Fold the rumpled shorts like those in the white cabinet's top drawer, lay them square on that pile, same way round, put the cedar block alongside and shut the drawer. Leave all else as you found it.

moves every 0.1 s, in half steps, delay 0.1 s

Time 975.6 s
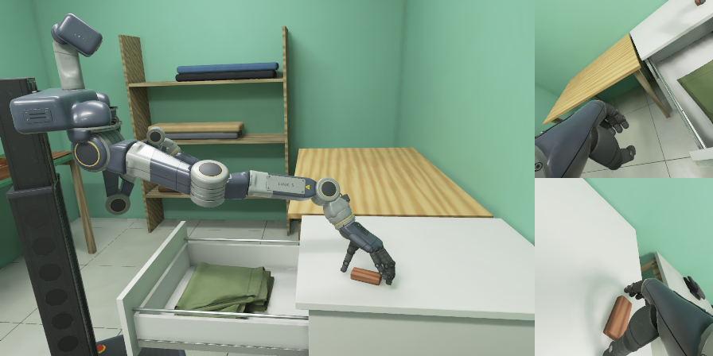C518 R560633454497599485589496455096t515487623i521606624m504606625r487607622l472601604e461569459 L421612591505600501401505484031t515476624i521430625m504430625r487429622l472427609e347623578

hold
hold
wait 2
R496496502
hold
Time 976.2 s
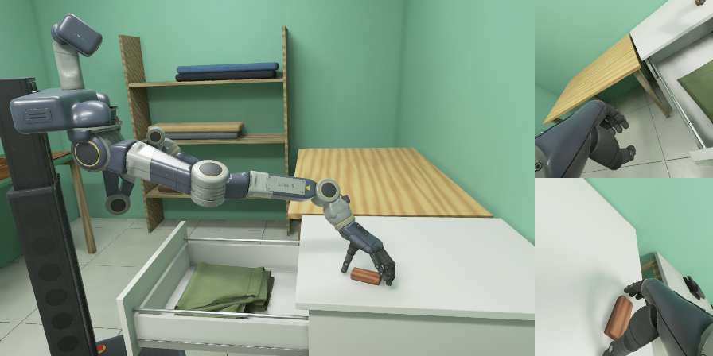C518 R560633454497599485589496455096t515487623i521606624m504606625r487607622l472602604e461569460 L421612591505600501401505485031t515476624i521430625m504430625r487429622l472427609e347623578

R495496501
hold
hold
hold
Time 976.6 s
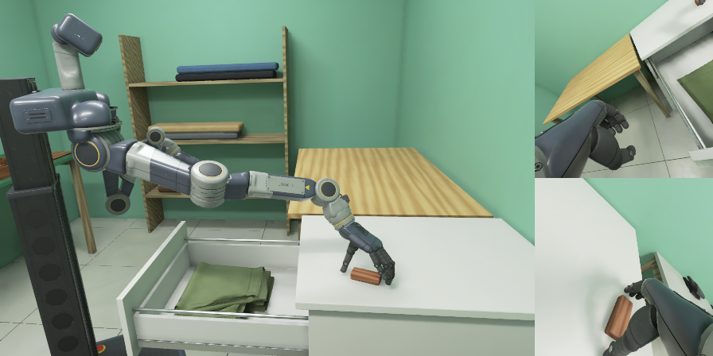C518 R560633454497599485589496455096t515487623i521606624m504606625r487607622l472602604e461569459 L421612591505600501401505485031t515476624i521430625m504430625r487429622l472427609e347623578

Rt500513501i500492501m500491500r500491500l500492504
Rt500517501i500488501m500488500r500488500l500489505
Rt500515501i500487501m500488500r500488500l500489504
Rt500506500i500489500m500488500r500488500l500496502
Rt500505500i500496500m500495500r500495500l500497501
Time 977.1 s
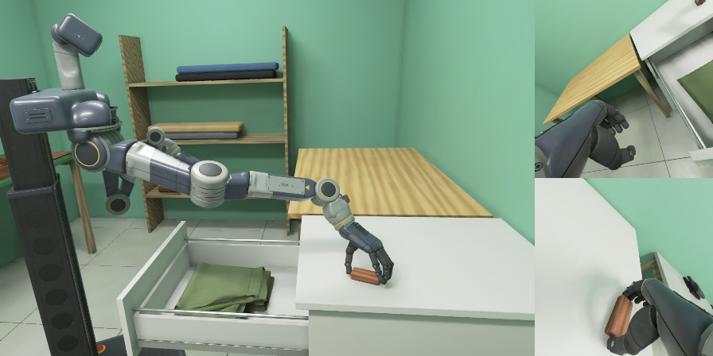C518 R560633454497599485589496455073t515503624i521591626m504592625r487592622l472589609e461569459 L421612591505600501401505485031t515476624i521430625m504430625r487429622l472427609e347623578

Rt500501500i500502500m500499500r500495500
Rt500515500i500497500m500499500r500497500
Rt501526499i499489501m500495500
Rt502534495i499482500m500490499
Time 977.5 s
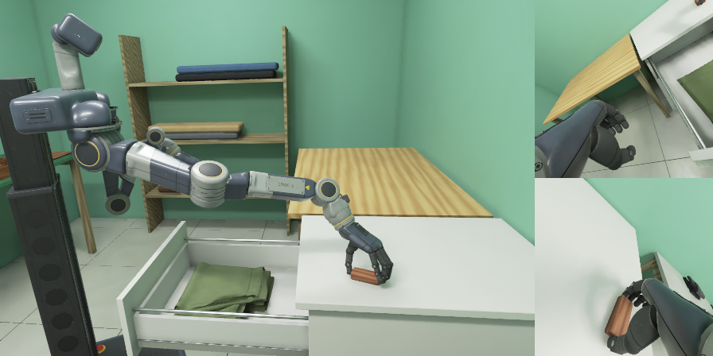C518 R560633454497599485589496455070t515507624i521592625m504592625r487587622l472588610e461569459 L421612591505600501401505485031t515476624i521430625m504430625r487429622l472427609e347623578

Rt502531496m500489499
Ri500481500m500488499r500499500
hold
Rt501528496i500482500
Rt501527496
Rt501526497i499483500m500489499
Rt501525497
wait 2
Rt501524497i500484500
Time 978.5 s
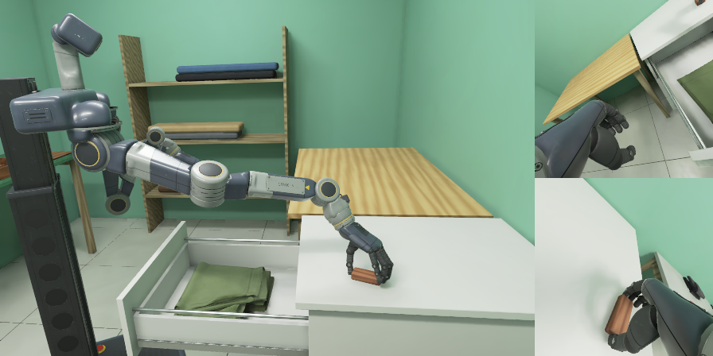C518 R560633454497599485589496455069t515507625i521592626m504592625r487586622l472588610e461569459 L421612591505600501401505485031t515476624i521430625m504430625r487429622l472427609e347623578

hold
Rt500524497m501490499
Ri500485500
hold
R496492500t501523497i500486500
R496482500
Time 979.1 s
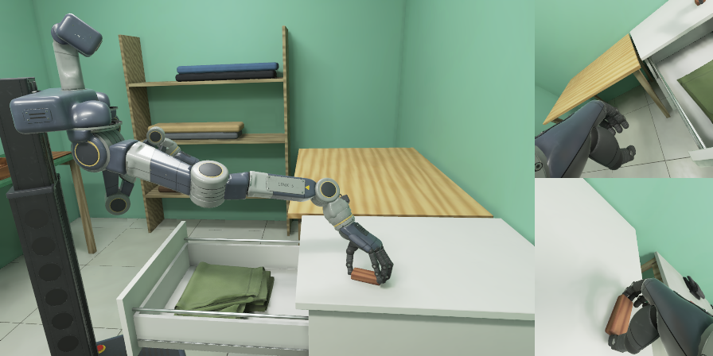C518 R559633454497599485589496455069t514507624i521591626m505592625r487586622l472588610e460569459 L421612591505600501401505485031t515476624i521430625m504430625r487429622l472427609e347623578

R494470499
R491460499503498499500t502522498i499487500m500491499
R487462502503492499500t502521498
R484472504500482500500t502520499i499488501m499492500e485498454
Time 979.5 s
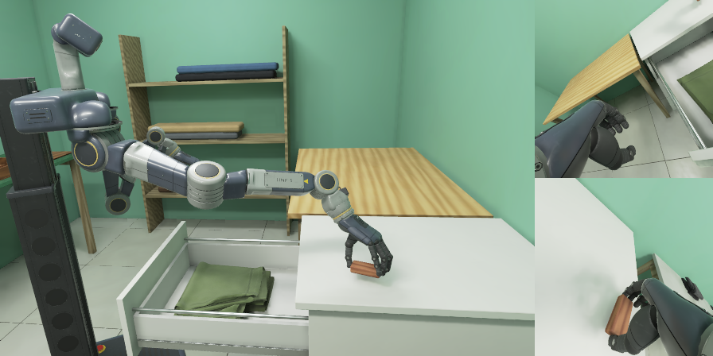C518 R559627454498599486590496456069t515507624i521591625m505592625r487586622l472588610e460568454 L421612591505600501401505485031t515476624i521430625m504430625r487429622l472427609e347623578

R479480509499474502500t501520499e481502452
R474482513500472500500t501519499i500489500e478506450
R471484518502472501500t501521498i500487500
R469484521500472500500t501525497i500485500m501491499
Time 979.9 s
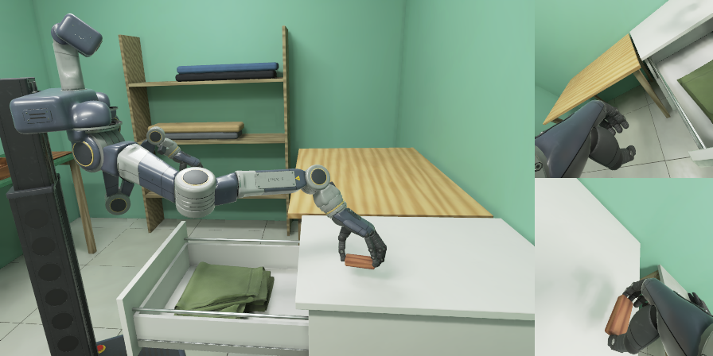C518 R554622457500599486597496476070t515507624i521591626m504592625r487586622l472588610e454570441 L421612591505600501401505485031t515476624i521430625m504430625r487429622l472427609e347623578

R469486526500472500500t501526497
R466488527500472500500t501525497
R465490528500472500500i499486500
R464490530502472501500t501524498
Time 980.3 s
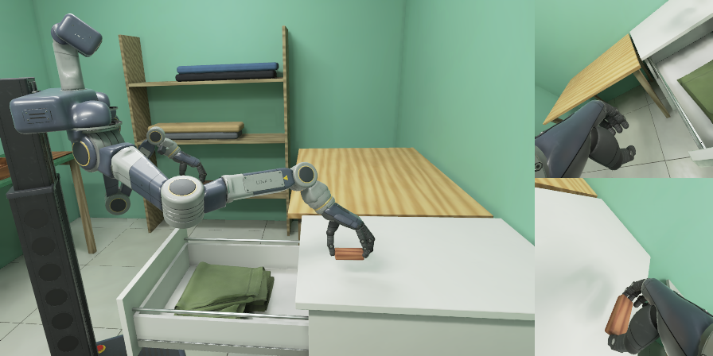C518 R548620462503599486600496495069t515507624i521591626m504592625r487586622l472588610e450572435 L421612591505600501401505485031t515476624i521430625m504430625r487429622l472427609e347623578

R463492532502472501500
R462492534500472500500t501522498i500487500
R462494534500472500500e483502481
R463494532500472500500
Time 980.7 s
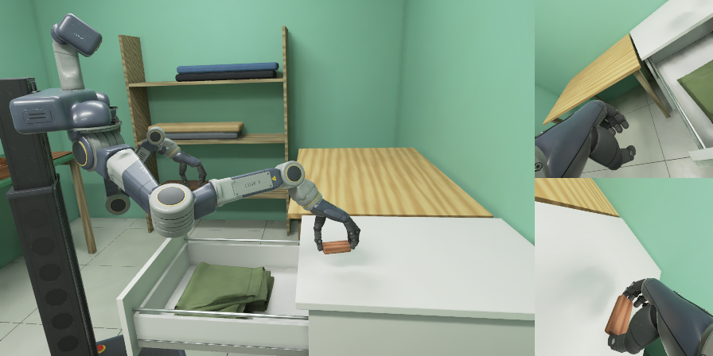C518 R539619470507599487598496519069t515507624i521591625m504592625r487586622l472588610e444574428 L421612591505600501401505485031t515476624i521430625m504430625r487429622l472427609e346623578

R464494530500472500500
R464498530502472501500
R467498529502472501500t500521498m500492499
R467498529500472500500
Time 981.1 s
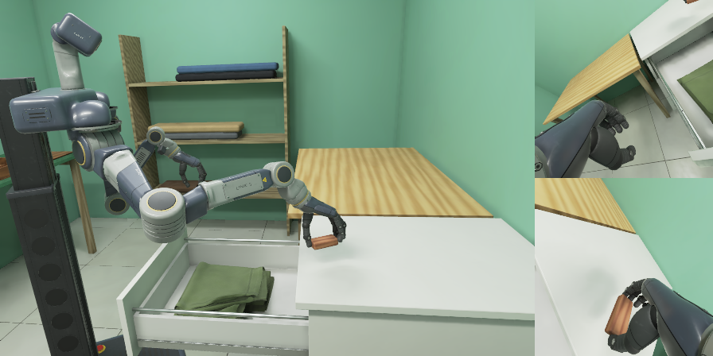C518 R532618476509599489592496539069t515507624i521591625m504592625r487586622l472588610e441576425 L421612591505600501401505484031t515476624i521430625m504430625r487429622l472427609e346623577

R465498528500472500500m500492500
R465498528500472500500
R465500528500472500500t501520499e492500491
R464500530500472500500
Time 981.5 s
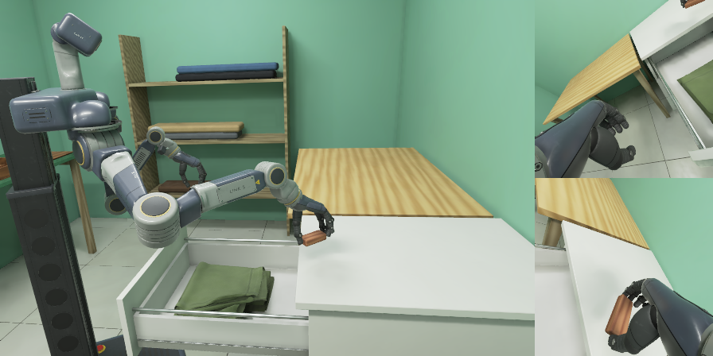C518 R526618482511599491583496556070t515507624i521591625m504592625r487586622l472588610e438577424 L421612591505600501401505484031t515476624i521430625m504430625r487429622l472427609e346623577

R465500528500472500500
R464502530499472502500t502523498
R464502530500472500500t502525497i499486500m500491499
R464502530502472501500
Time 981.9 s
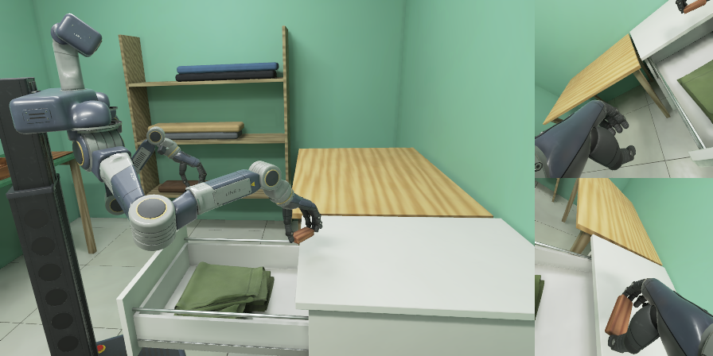C518 R518619489513599493567496574069t515507624i521591625m504592625r487586622l472588610e436578422 L421612591505600501401505485031t515476624i521430625m504430625r487429622l472427609e347623578

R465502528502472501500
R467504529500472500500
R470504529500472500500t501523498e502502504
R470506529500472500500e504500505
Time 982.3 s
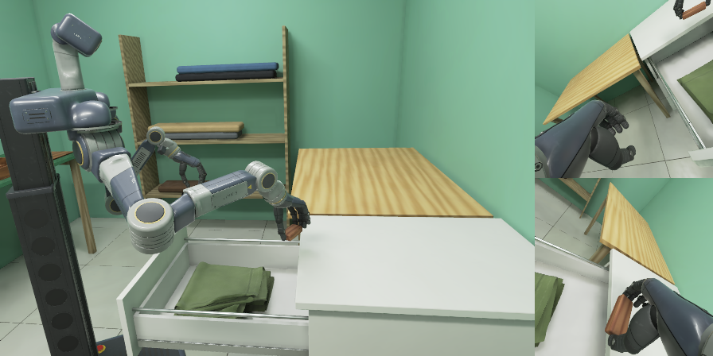C518 R511620496514599497549496587069t515507624i521591625m504592625r487586622l472588610e435580423 L421612591505600501401505485031t515476624i521430625m504430625r487429622l472427609e347623578

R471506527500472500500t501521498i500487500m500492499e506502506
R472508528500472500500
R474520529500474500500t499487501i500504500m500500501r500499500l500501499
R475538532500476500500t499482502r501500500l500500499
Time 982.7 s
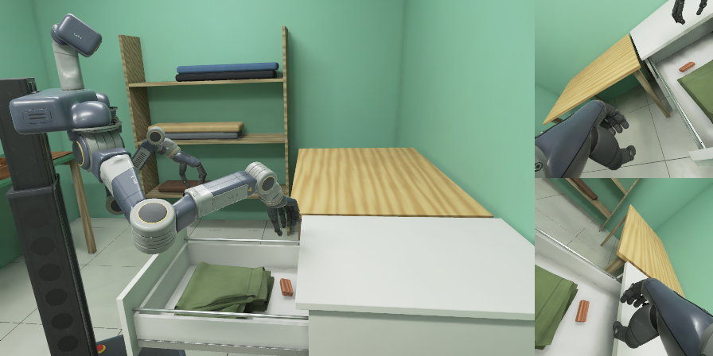C518 R505623502515599499530496595043t516524623i521580625m504584625r487586622l472588609e436581424 L421612591505600501401505484031t515476624i521430625m504430625r487429622l472427609e347623578

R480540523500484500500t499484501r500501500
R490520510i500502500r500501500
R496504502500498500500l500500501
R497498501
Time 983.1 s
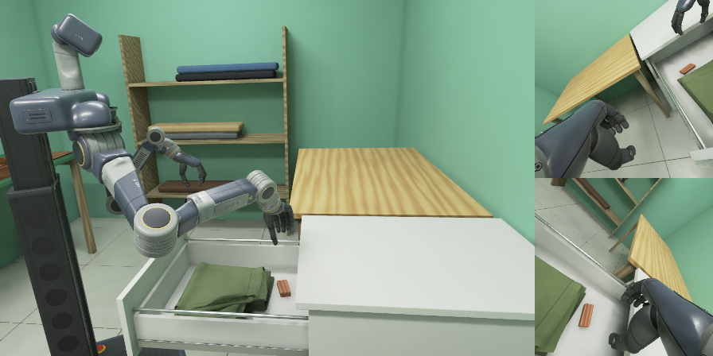C518 R503629505515599500523496597061t515509624i521585625m504585625r488586622l472588609e436584426 L421612592505600501401505485031t515476624i521430625m504430625r487429622l472427609e347623578

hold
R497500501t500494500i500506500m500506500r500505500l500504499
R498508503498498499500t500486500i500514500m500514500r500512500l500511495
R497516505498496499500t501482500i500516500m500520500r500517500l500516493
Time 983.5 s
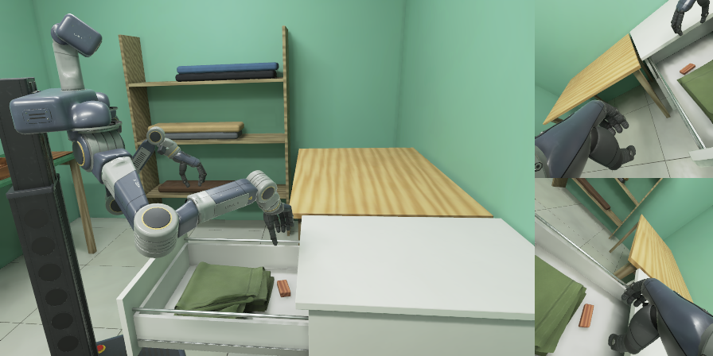C518 R503629505515599501522496597068t515506624i521589626m504588626r488589622l472590609e436585426 L421612591505600501401505485031t515476624i521430625m504430625r487429622l472427609e347623578

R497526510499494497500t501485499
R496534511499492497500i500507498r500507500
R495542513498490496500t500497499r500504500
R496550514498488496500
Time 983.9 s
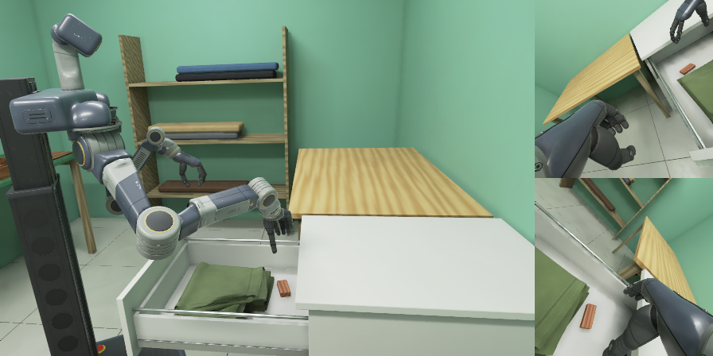C518 R503636507516599500517497598096t515488623i521602625m504606626r487605622l473603603e436587428 L421612591505600501401505484031t515476624i521430625m504430625r487429622l472427609e347623578

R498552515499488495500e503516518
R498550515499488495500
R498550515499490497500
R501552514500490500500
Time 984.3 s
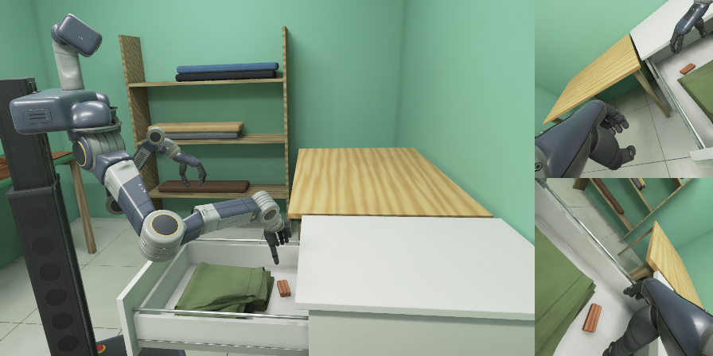C518 R503649511519598501507498600096t515488623i521602626m504606626r487607622l472603603e436592434 L421612591505600501401505484031t515476624i521430625m504430625r487429622l472427609e347623578

R504550514500490500500
R505550515500492500500
R506550513499492497500
R506552510499492497500e510510531
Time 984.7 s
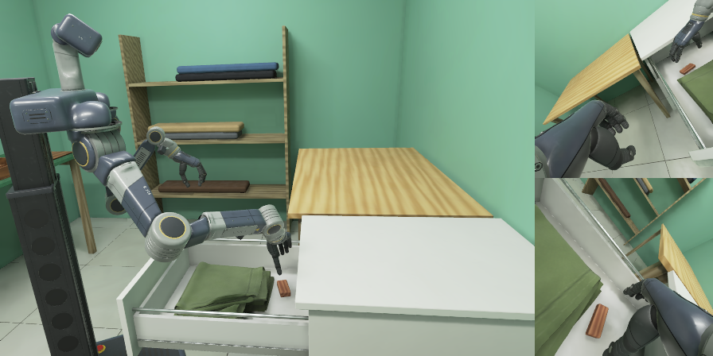C518 R504661514519598502500498600096t515488623i521602626m504606626r487607622l472603603e438596441 L421612592505600501401505484031t515476624i521430625m504430625r487429622l472427609e347623578

R504552505500492500500e511508529
R503550502
R502544501500498500500
R503534499
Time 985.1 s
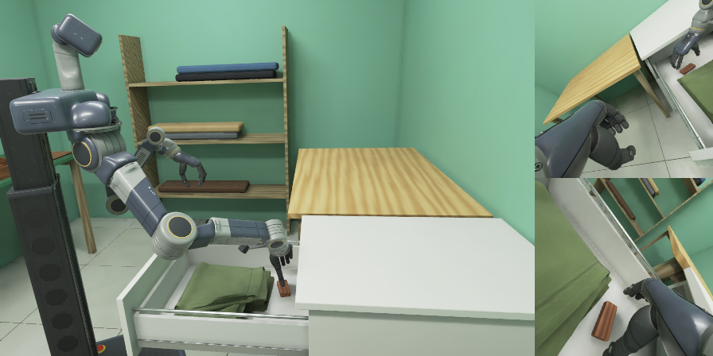C518 R505672515519598502496498600096t515488623i521602626m504606626r487607622l472603603e439598447 L421612592505600501401505484031t515476624i521430625m504430625r487429622l472427609e347623578

R503524499
R500516500
hold
R498500499
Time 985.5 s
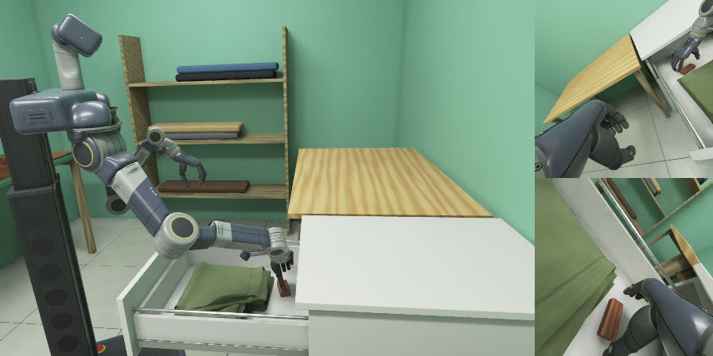C518 R506676515519598502496498600096t515488623i521602626m504606626r487607622l472603603e439599449 L421612592505600501401505485031t515476624i521430625m504430625r487429622l472427609e347623578

hold
hold
hold
hold
R500498500
hold
R500498500
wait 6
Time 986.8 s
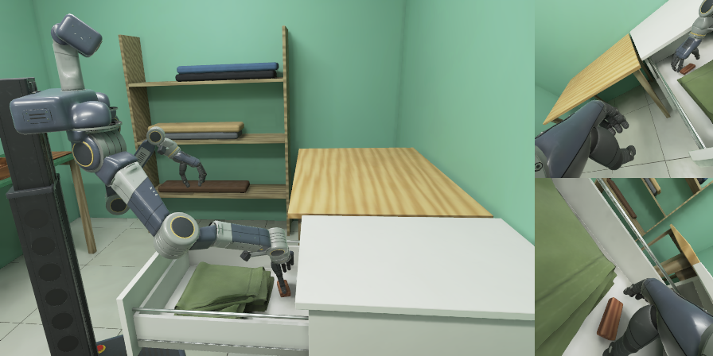C518 R506676515519598502496498600096t515488623i521602625m504606626r487607622l472603603e440599449 L421612592505600501401505485031t515476624i521430625m504430625r487429622l472427609e347623578

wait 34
R498502499
R498508499500498500500
R497512501500496500500
R497516501
R497518501501496498500
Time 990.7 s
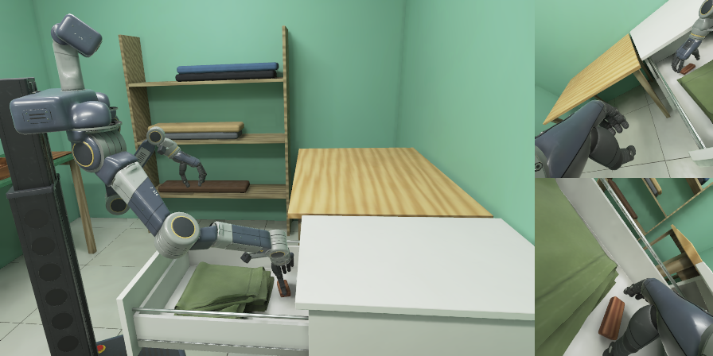C518 R506678514519598503494498600096t515488623i521602625m504606626r487607622l472603603e440600451 L421612592505600501401505484031t515476624i521430625m504430625r487429622l472427609e347623578

R497516501
R496516500500496500500
R496516500
R497514501500498500500
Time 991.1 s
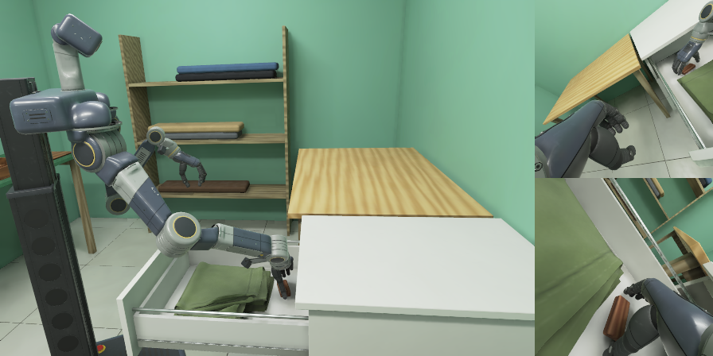C518 R506682514519598504492498600096t515488623i521602625m504606626r487607622l472603603e440601454 L421612592505600501401505484031t515476624i521430625m504430625r487429622l472427609e347623578

R497510501
hold
hold
hold
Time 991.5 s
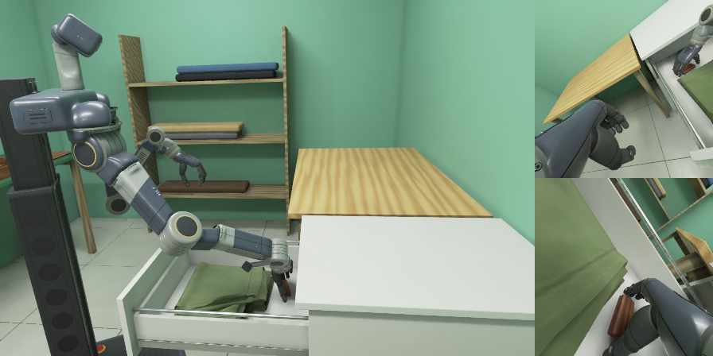C518 R506684515519598504491498600096t515488623i521603625m504606626r487607622l472603603e440601455 L421612592505600501401505485031t515476624i521430625m504430625r487429622l472427609e347623578

hold
Rt500505501i501500500m500499500r500498500l500498501
Rt500515501i500492500m500490499r500490500l500492504
Rt500516501i500490500m500488500r500488500l500490505
Rt500514500i500490499m500488500r500489500l500490504
Rt500507500i500491499m500488500r500489500l500495502
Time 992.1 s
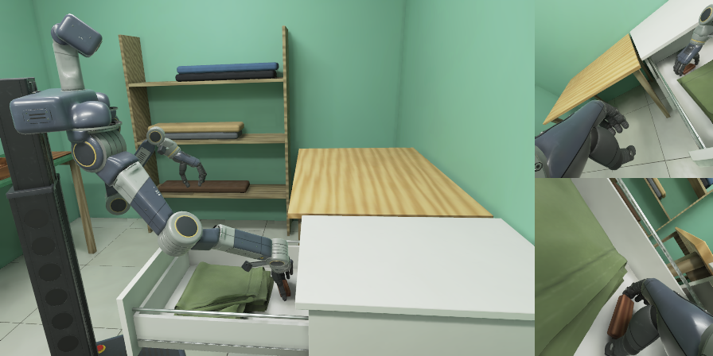C518 R506684515519598504491498600082t515499624i521595626m504598625r488598622l473595607e440601455 L421612592505600501401505485031t515476624i521430625m504430625r487429622l472427609e347623578

Rt500505500i500495500m500495500r500496500l500496501
Rt500506501i500499501m500501500r500495500
Rt501516500i500496501m499500500r500496500
Rt501524499i500491500m500497500
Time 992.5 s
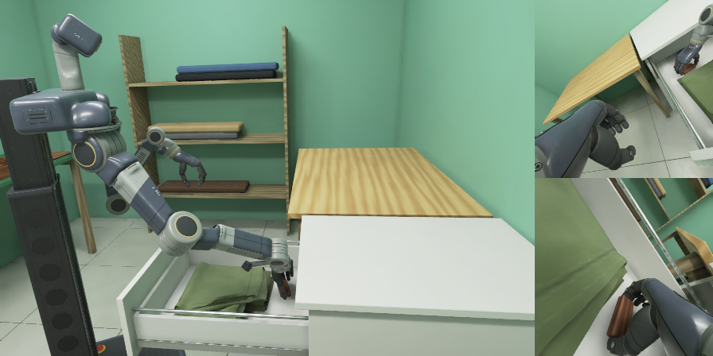C518 R506684514519598504491498600073t515503624i521590626m504592625r488589622l473588609e440601455 L421612592505600501401505485031t515476624i521430625m504430625r487429622l472427609e347623578

Rt502531496i500484499m500492499
Rt503531496i500483499m500490499
Rt503529497
Rt502526497i499485500m500492499
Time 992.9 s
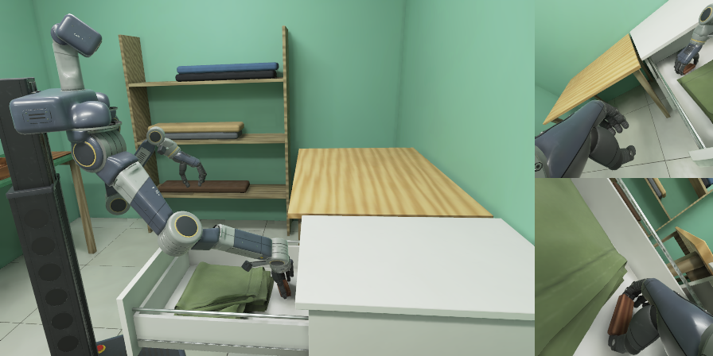C518 R506684514519598503491498600070t514507624i521591625m504592625r488586622l473588609e440601455 L421612592505600501401505485031t515476624i521430625m504430625r487429622l472427609e347623578

Rt502523498i499487500m500493500
Rt502521499i499489501
Rt502519499m500494500
hold
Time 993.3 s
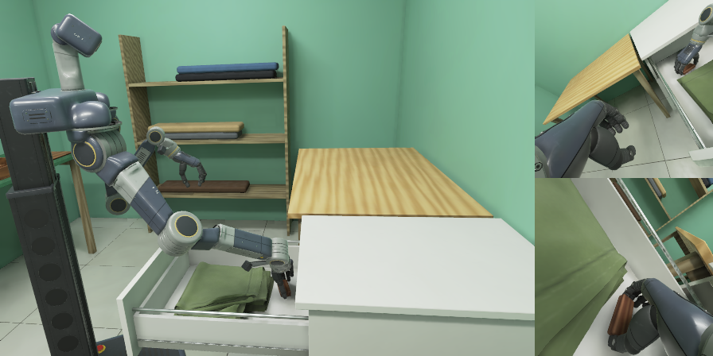C518 R506684514519598503491498600070t514507624i521591626m504593625r488586622l473588609e440601455 L421612592505600501401505484031t515476624i521430625m504430625r487429622l472427609e347623578

Rt502520499i500487500m500493500
Rt502523498i500486500m500492500
Rt502524498i500485500
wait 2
R497498501
R497494501
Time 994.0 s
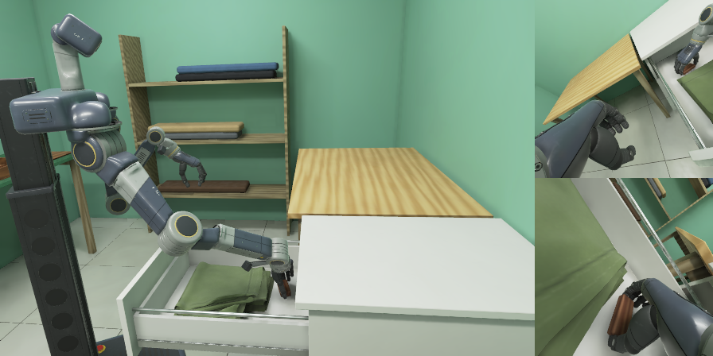C518 R506684515519598503491498600070t514506624i521591626m504592625r488586622l473588609e440601455 L421612592505600501401505484031t515476624i521430625m504430625r487429622l472427609e347623578

R500488500500498500500
R500482500
R497478501
R496476500500502500500e501492482
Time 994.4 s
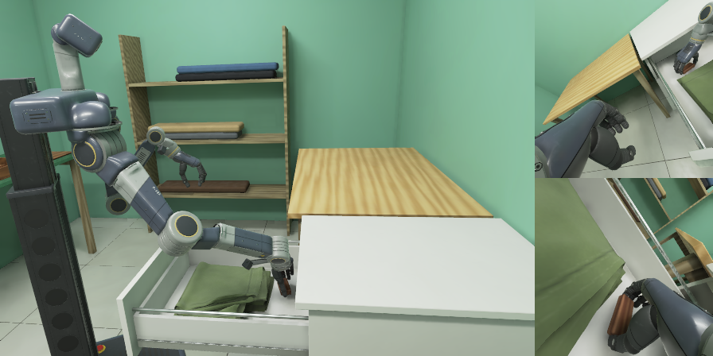C518 R506681515519598503490498600070t515506624i521591626m504592626r488586622l473588609e440601453 L421612592505600501401505484031t515476624i521430625m504430625r487429622l472427609e347623578

R496474495500510500500e494494474
R494476490500520500500e484500468
R492488486500524500500e477506468
R490498485500526500500e474510473
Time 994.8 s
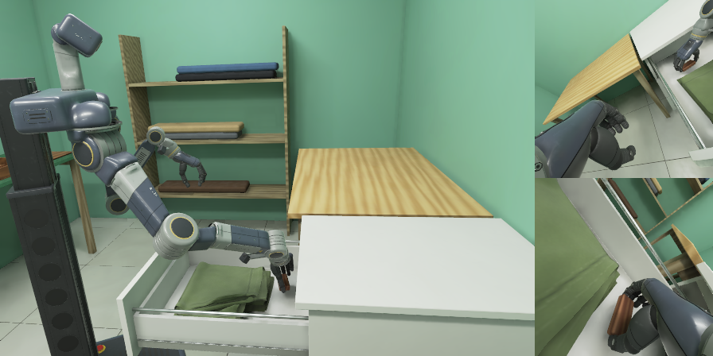C518 R505677514519598502498499600070t515506624i521591626m504592626r488586622l473588609e438600448 L421612592505600501401505485031t515476624i521430625m504430625r487429622l472427609e347623578

R491510488502522501500e477512484
R493516492503516499500e484510495
R496520495500510500500
R497518498
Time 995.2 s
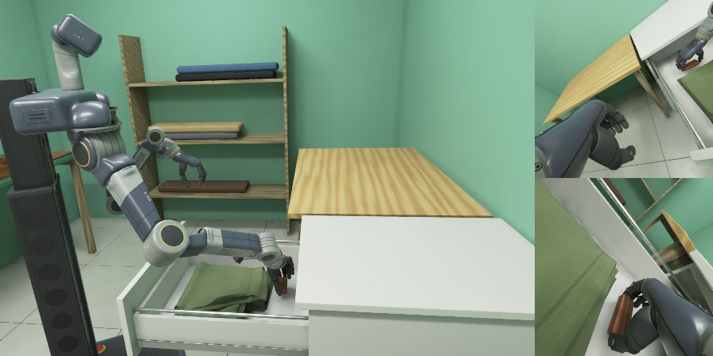C518 R504679511519598500515497599070t515507624i521591626m504592626r488586622l473588609e433602445 L421612592505600501401505485031t515476624i521430625m504430625r487429622l472427609e347623578

R498514499
R500508500
R497504501
hold
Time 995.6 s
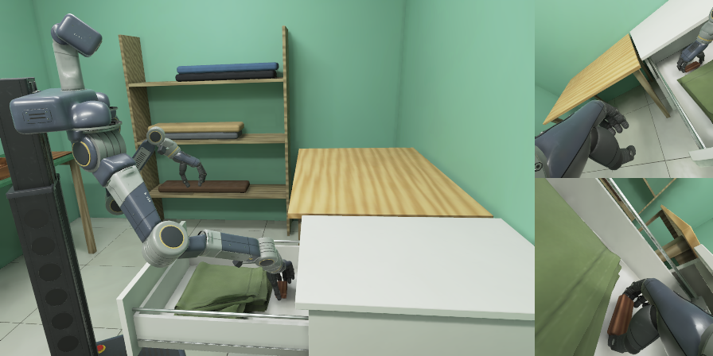C518 R504682510519598499516498599070t515507624i521591626m504592626r488586622l473588609e433603446 L421612592505600501401505484031t515476624i521430625m504430625r487429622l472427609e347623578

hold
hold
R500500500
hold
R497500501
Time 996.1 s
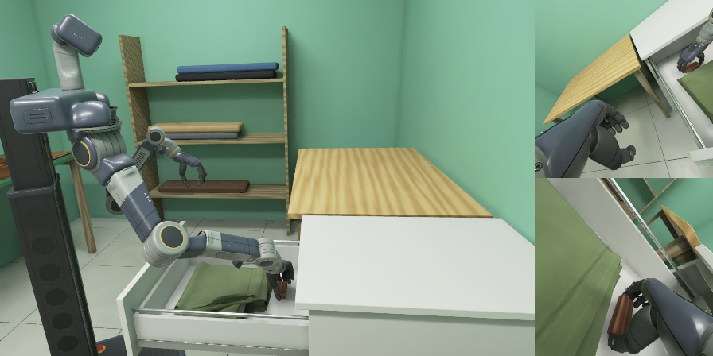C518 R504683511519598499516498599070t515507624i521591626m504592626r488586622l473588609e433603446 L421612592505600501401505484031t515476624i521430625m504430625r487429622l472427609e347623578

R498502499498502499500
R498504499
R497504501
R499504502
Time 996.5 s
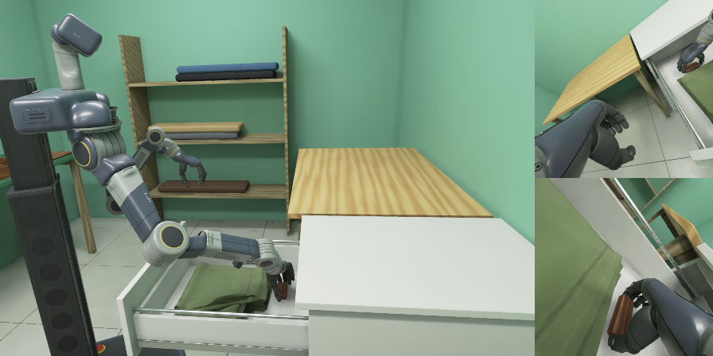C518 R504684510519598498517499599070t515507624i521591626m504592626r488586622l473588609e433604447 L421612592505600501401505485031t515476624i521430625m504430625r487429622l472427609e347623578

R500504500
R498498499
hold
hold
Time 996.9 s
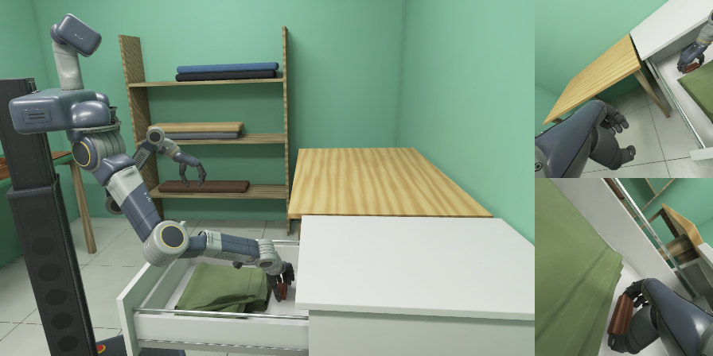C518 R504684511519598498517499599070t515507624i521591626m504592626r488586622l473588609e433604447 L421612592505600501401505485031t515476624i521430625m504430625r487429622l472427609e347623578

hold
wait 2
Rt501521498i499488500m501493500
Rt500509500i500495500m500497500
Rt500499500i500501500m500501500r500501500
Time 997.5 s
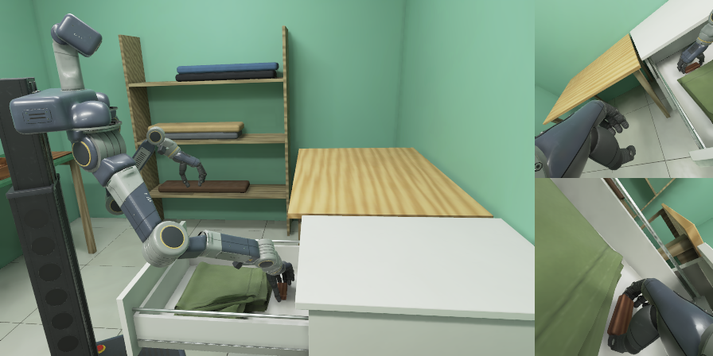C518 R504684511519598498517499599070t515507624i521591625m504593626r488586622l473588609e433604447 L421612592505600501401505485031t515476624i521430625m504430625r487429622l472427609e347623578

Rt500498500i500502500m500502500r500502500l500501500
Rt500497500i500503500m500503500r500504500
Rt500496500i500504500m500504500r500505500l500503499
Rt500489500i500506501m500508500r500512500l500511495
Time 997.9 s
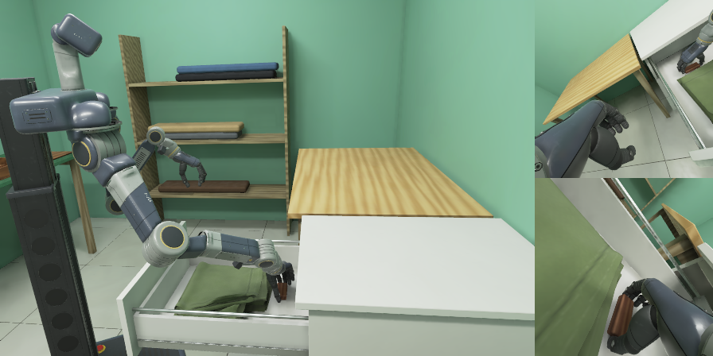C518 R504684511519598498517499599077t515503624i521595625m504596626r488589622l473590609e433604447 L421612592505600501401505485031t515476624i521430625m504430625r487429622l472427609e347623578

Ri500505500m500505500r500511500
Rm500502500
Rt500499500
hold
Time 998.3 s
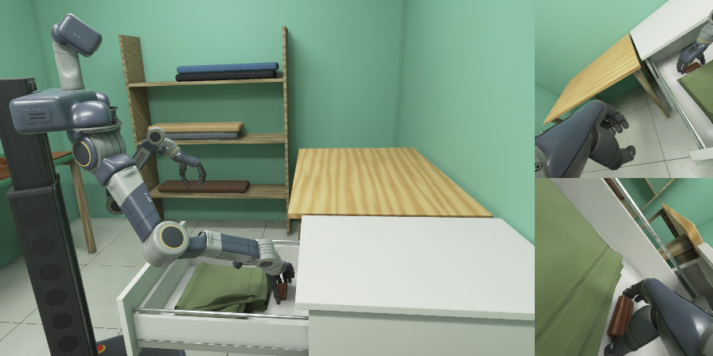C518 R504684511519598498517499599090t515493624i521597627m504601626r487600622l472600604e433604447 L421612592505600501401505485031t515476624i521430625m504430625r487429622l472427609e347623578

Ri500504498
Ri500506498
Ri500506497
Ri500505498
R500492500i500503499
R498482499
R497472501
R497462501
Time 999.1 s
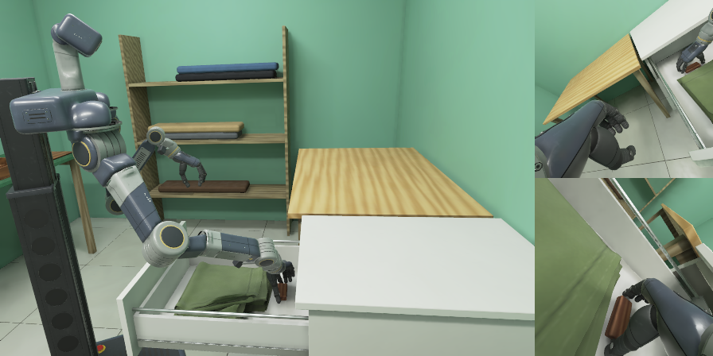C518 R504681510519598498517499599090t515493624i521596627m504601626r487600622l472600604e433603445 L421612592505600501401505485031t515476624i521430625m504430625r487429622l472427609e347623578

R497450501501502498500
R498442499
R497438498500504500500e504480472
R495438497500508500500e505478471
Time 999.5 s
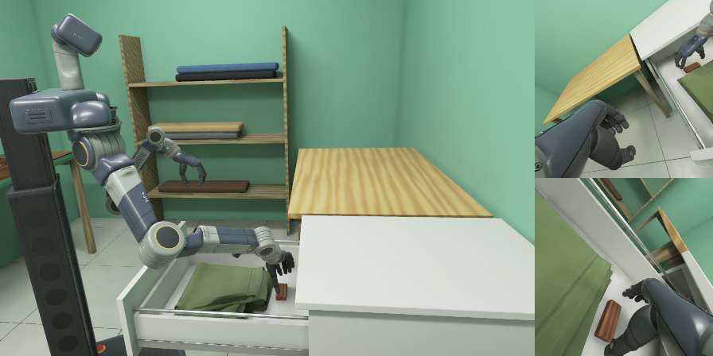C518 R503671510520598498518498598090t515493624i520596627m504601626r488600622l472600604e432600439 L421612592505600501401505485031t515476624i521430625m504430625r487429622l472427609e347623578

R492438498500508500500
R489438496502508501500
R485440494502508501500
R486440492500508500500
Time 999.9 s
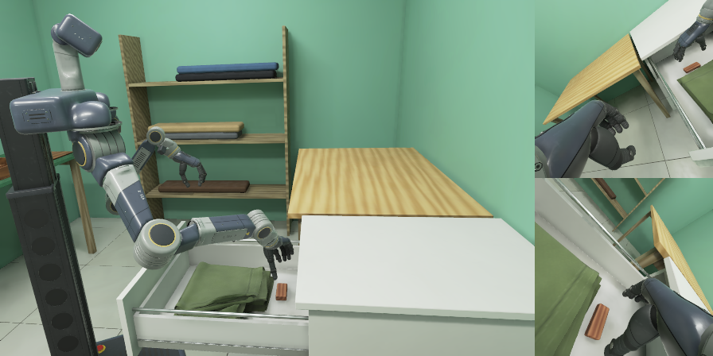C518 R502657509520598498524497597090t515493624i520596627m504600626r487600622l472600604e431597433 L421612592505600501401505485031t515476624i521430625m504430625r487429622l472427609e347623579

R486440492500512500500e495480476
R484442491502516504500
R481442489505520503500
R477444487507522504500
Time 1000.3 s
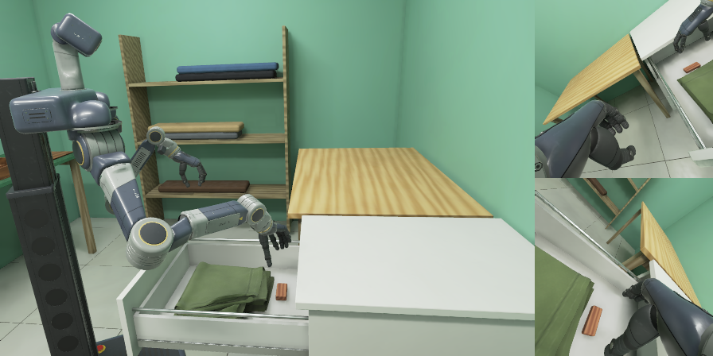C518 R499646508519598497532497595090t515493624i520596627m504601626r488600622l472600604e430594429 L421612592505600501401505485031t515476624i521430625m504430625r487429622l472427609e346623578

R475444483507524504500
R473446482507526504500
R474454485507524504500
R476464486505518503500
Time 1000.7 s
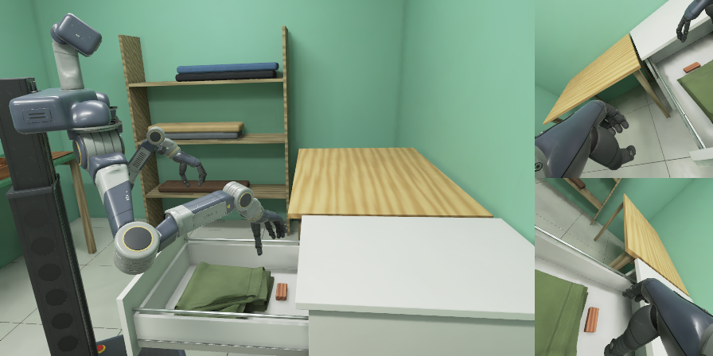C518 R494634504516599499549493587090t515493624i520596627m504600626r488600622l472600604e423594424 L421612591505600501401505485031t515476624i521430625m504430625r487429622l472427609e347623578

R482472487503514502500e486498488
R487478490503510502500
R491488495502506501500
hold
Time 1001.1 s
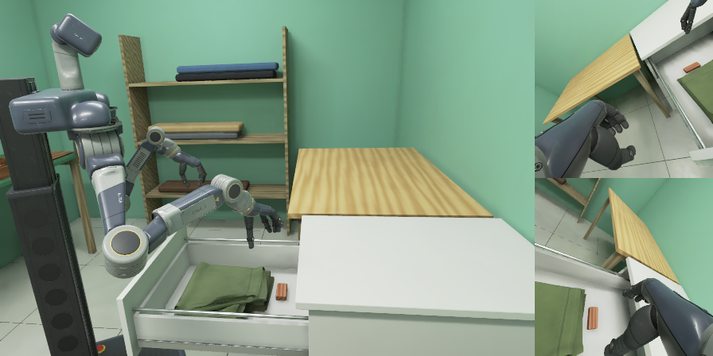C518 R490627501514599501560491580090t515493624i520596627m504600626r488600622l472600604e419595422 L421612591505600501401505484031t515476624i521430625m504430625r487429622l472427609e347623578

hold
hold
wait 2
Re493522517
Re482548538
